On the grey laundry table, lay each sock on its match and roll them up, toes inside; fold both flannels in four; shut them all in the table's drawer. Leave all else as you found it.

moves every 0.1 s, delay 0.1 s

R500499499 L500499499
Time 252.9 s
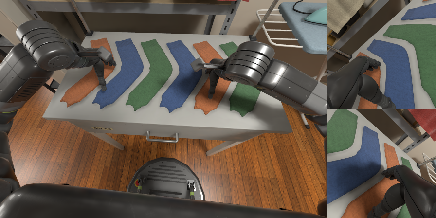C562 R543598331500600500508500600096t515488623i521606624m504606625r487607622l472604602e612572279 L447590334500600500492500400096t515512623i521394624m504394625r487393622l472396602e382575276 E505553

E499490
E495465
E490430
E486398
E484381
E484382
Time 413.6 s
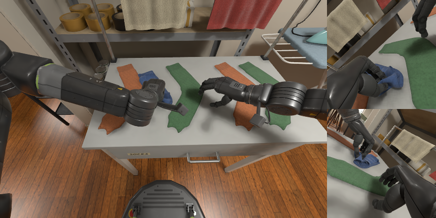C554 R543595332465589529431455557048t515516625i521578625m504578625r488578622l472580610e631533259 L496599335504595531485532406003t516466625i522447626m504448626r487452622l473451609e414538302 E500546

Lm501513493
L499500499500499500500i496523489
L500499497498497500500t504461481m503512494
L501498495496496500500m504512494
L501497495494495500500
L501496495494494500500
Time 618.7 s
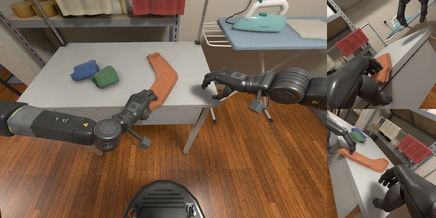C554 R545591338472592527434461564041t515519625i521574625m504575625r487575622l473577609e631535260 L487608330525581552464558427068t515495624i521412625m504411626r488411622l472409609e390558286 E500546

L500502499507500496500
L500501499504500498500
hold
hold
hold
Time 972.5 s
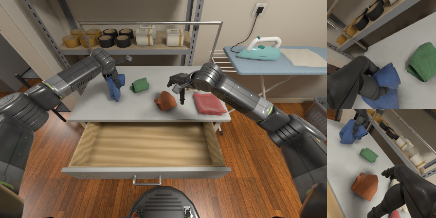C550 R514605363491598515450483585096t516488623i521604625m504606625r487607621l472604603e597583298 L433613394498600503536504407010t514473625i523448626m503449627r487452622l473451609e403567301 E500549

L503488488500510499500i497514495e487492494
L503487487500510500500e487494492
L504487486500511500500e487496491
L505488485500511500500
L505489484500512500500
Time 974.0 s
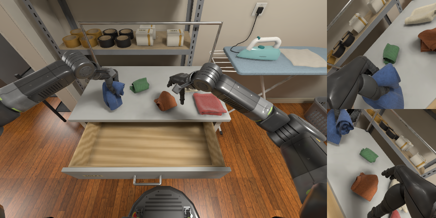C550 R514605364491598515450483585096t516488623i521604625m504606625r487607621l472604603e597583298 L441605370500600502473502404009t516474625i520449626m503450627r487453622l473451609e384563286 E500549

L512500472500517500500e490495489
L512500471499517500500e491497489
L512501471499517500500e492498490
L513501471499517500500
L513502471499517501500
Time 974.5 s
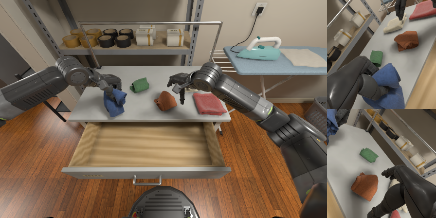C550 R514604364491598515450483585096t516488623i521604625m504606625r487607621l472604603e597583298 L447605356500600502447502415009t517474625i520449626m503450627r487453622l473451609e379562280 E500549

L514501471499517501500t500475493
L514501472499517500500
L513502473499517500500
L514503474499517500500
L514505474500517500500
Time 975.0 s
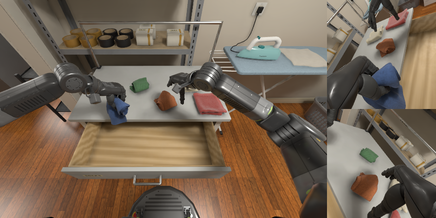C550 R514604364491598515450483585096t516488623i521604625m504606625r487607621l472604603e597583298 L453606343500600500425500433009t518474626i520449626m503451627r487453622l473451609e377562276 E500549

L515508473500517500500
L516510473500517500500
L516513473499516500500
L516515475499516500500
L515517476499515500500
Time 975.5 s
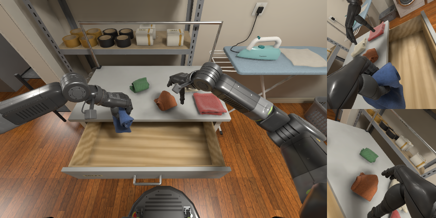C550 R514604364491598515450483585096t516488623i521604625m504606625r487607621l472604603e597583298 L460611331500600500410500456009t518473626i520449626m503451626r487453622l473451609e376565275 E500549

L514516479500515500500
L512517482500514500500e503504503
L510518486500514500500e504505504
L508519489500512500500
L507519491500510500500
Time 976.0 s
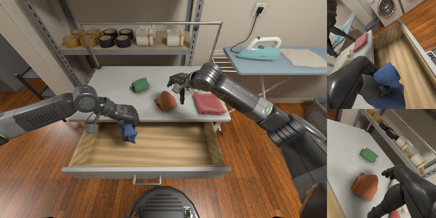C550 R514605364491598515450483585096t516488623i521604625m504606625r487607621l472604603e597583299 L466620323500600500402500479009t519473626i520449626m503451626r487453622l473451609e378568276 E500549

L506520493500509500500
L505522494500508500500
L504524495500507500500
L504523495500506500500
L503522497500506500500
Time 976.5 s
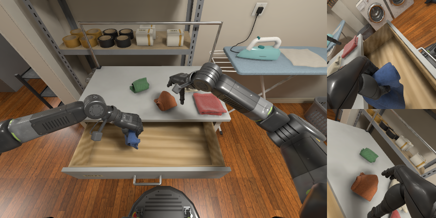C550 R514605364491598515450483585096t516488623i521604625m504606625r487607621l472604603e597583298 L468631320500600500400500492009t519473626i520449626m503451626r487453622l473451609e381573278 E500549

L502519498501505500500
L501512498
hold
L500499499500501500500
hold
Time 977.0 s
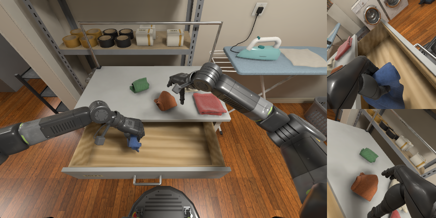C550 R514605364491598515450483585096t516488623i521604625m504606625r487607621l472604603e597583298 L469638319500600500400500498009t519473626i520449626m503451626r487453622l473451609e382577278 E500549

hold
hold
hold
hold
hold
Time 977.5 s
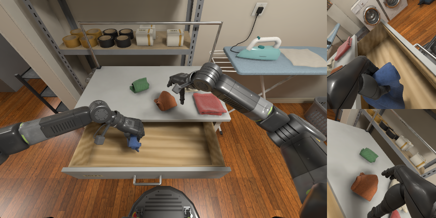C550 R514605364491598515450483585096t516488623i521604625m504606625r487607621l472604603e597583298 L469638319500600500400500498009t519473626i520449626m503451626r487453622l473451609e382577278 E500549

hold
hold
hold
hold
hold
hold
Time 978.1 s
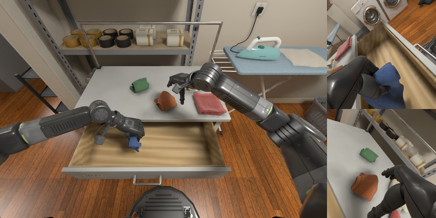C550 R514605364491598515450483585096t516488623i521604625m504606625r487607621l472604603e597583298 L469638319500600500400500498009t519473626i520449626m503451626r487453622l473451609e382577278 E500549

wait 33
L499504499
L496509499
L493513498
L492513498
L491513498500501500500
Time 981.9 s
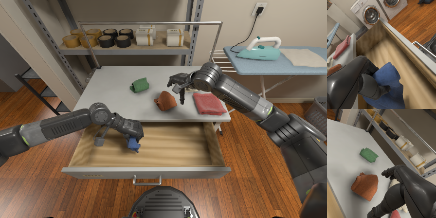C550 R514605364491598515450483585096t516488623i521604625m504606625r487607621l472604603e597583298 L467642319500600500400500498009t519473626i520449626m503451626r487453622l473451609e382578277 E500549

L490514499
L487513499
L486513499
L483512499500500501500
L481512499
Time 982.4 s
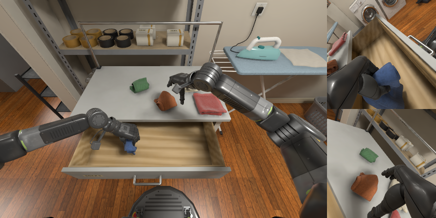C550 R514605364491598515450483585096t516488623i521604625m504606625r487607621l472604603e597583298 L461649319500600500400500499009t519473626i520449626m503451626r487453622l473451609e381579274 E500549

L479511499
L478511500501501501500e494496493
L478511500501501502500
L478512499500500503500
L478513499500500503500
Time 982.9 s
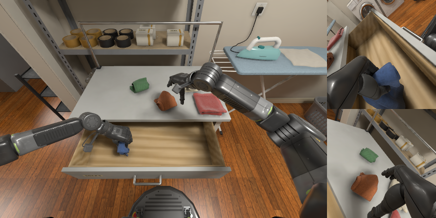C550 R514605364491598515450483585096t516488623i521604625m504606625r487607621l472604603e597583298 L451655319498600500400498499009t519473626i520449626m503451626r487453622l473451609e378578270 E500549

L478514499500500503500
L479514499500500503500
L479514499500500503500
L479514499500500504500
L478514500500500504500
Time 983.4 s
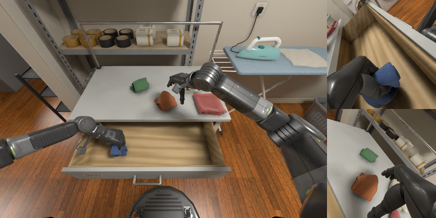C550 R514604364491598515450483585096t516488623i521604625m504606625r487607621l472604603e597583299 L440662319493600500400493499009t519473626i520449626m503451626r487453622l473451609e377579267 E500549

L479513500500501505500
L479512500500501505500
L480512499500500505500
L481511499500500504500
L481511499500500504500
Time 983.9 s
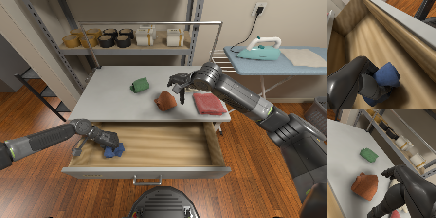C550 R514605364491598515450483585096t516488623i521604625m504606625r487607621l472604603e597583298 L429669319486599500401486499009t519474626i520449626m503451626r487453622l473451609e376579266 E500549

L482509499501500504500
L482508499501500505500
L483507499500500505500
L485506500500500505500
L486505500500500505500e500497502
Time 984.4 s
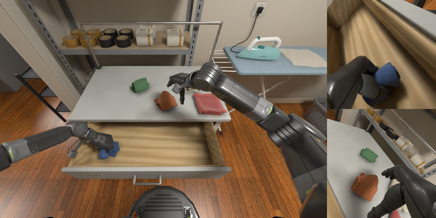C550 R514604364491598515450483585096t516488623i521604625m504606625r487607621l472604603e597583299 L420673319479598500402479499009t519474626i520449626m503451626r487453622l473451609e376579265 E500549

L488504500500500504500
L488503500500500504500
hold
hold
hold
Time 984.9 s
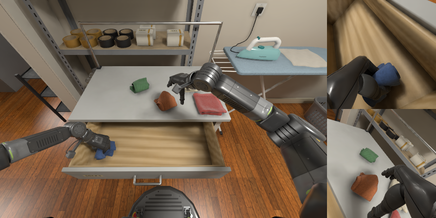C550 R514605364491598515450483585096t516488623i521604625m504606625r487607621l472604603e597584299 L415675319474596500404474499009t519474626i520449626m503451626r487453622l473451609e376579265 E500549

hold
hold
hold
L501500500
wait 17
L500498499500500499500r500499500l500499500
L499498499500500497500t497489498i501497501m500492502r499488503l496489503
L499497500500500497500t496516502i502468504m500464504r497467505l494465502
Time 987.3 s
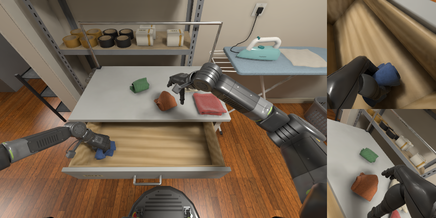C550 R514605364491598515450483585096t516488623i521604625m504606625r487607621l472604603e597584299 L415675319475597500403475499009t519474626i520449626m503451626r487452622l472450609e376579265 E500549

L499497500500501497500t497534499i501455501m500448499r499450501l499452495
L500496499500501497500t499537496i500455495m501458496r500457497l502465493
R501499499 L500498498500500496500i499465492m502470495r503474495l504481492
L502500499500500496500t500509498i499477492m502479495r502489496l503491495
L503499499500500497500i500492497m501486496
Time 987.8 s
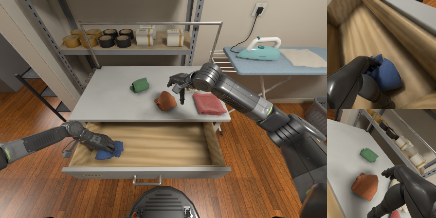C550 R514605364491598515450483585096t516488623i521604625m504606625r487607621l472604603e597584299 L415674319481598500402481499096t515511623i521391623m504395625r487396623l471401605e375579264 E500549

L505499499500500497500i500505502r500499499
L505498499500500497500i500509504m500498499
L505499500500500497500m499506502
L504499500500500497500m499509503
L505499499500500497500
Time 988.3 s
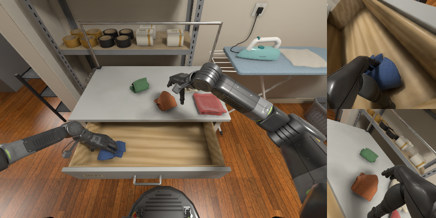C550 R514605364491598515450483585096t516488623i521604625m504606625r487607621l472604603e597584299 L417674319486599500401486499096t515511623i521394624m504389623r487394621l472398603e376580264 E500549

L504499499500500497500
L505499499500500497500m500502501
L505499499500500496500
L505499499500500496500
L504499500500500497500
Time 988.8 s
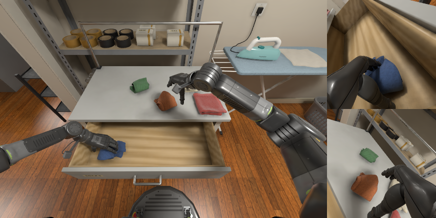C550 R514605364491598515450483585096t516488623i521604625m504606625r487607621l472604603e597584299 L419675319492600500400492499096t515512623i521395624m504395625r487394621l472397603e376581263 E500549

L505500500500500498500
L505500499
L505499499
L505498499
L504498499
